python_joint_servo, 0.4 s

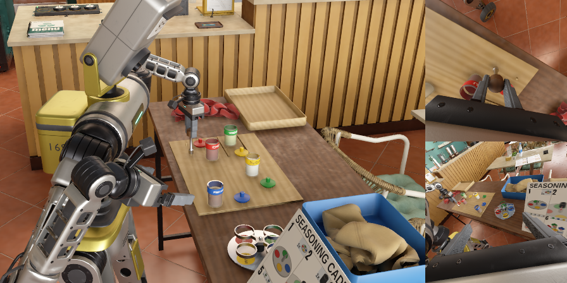R joints -20 49 75 142 -51 92 -9, 235 -266 370, 47 74 -48, 80 -59 -11, 110. L joints 83 124 -104 119 83 -71 31, 170 523 105, -1 1 -100, -58 81 1, 31. Torso joints 483. Base. Camera 416 -1182 949, -9 89 -46, 99 11 2
right.servo_j([-0.346, 0.851, 1.307, 2.482, -0.885, 1.606, -0.164])
right.gripper.move(0.110)
left.servo_j([1.452, 2.159, -1.813, 2.075, 1.451, -1.245, 0.547])
left.gripper.move(0.031)
torso.move(0.483)
base.move(0.000, 0.000, 0.000)

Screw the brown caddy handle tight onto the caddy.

right.servo_j([-0.344, 0.857, 1.309, 2.480, -0.882, 1.605, -0.160])
left.servo_j([1.456, 2.187, -1.580, 2.111, 1.571, -1.459, 0.552])
left.gripper.move(0.000)
torso.move(0.481)
